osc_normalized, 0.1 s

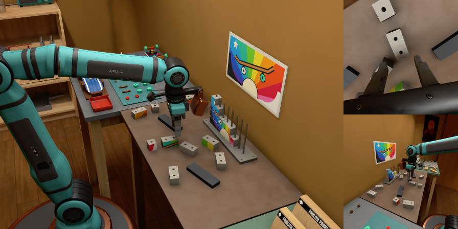R 435 -149 72, 2 -1 -100, 37 93 0, 50. Camera -141 -1042 801, 45 72 -53, 85 -53 0

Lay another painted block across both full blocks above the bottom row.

[-0.023, 0.011, -0.017, 0.003, 0.007, 0.031, 0.09]
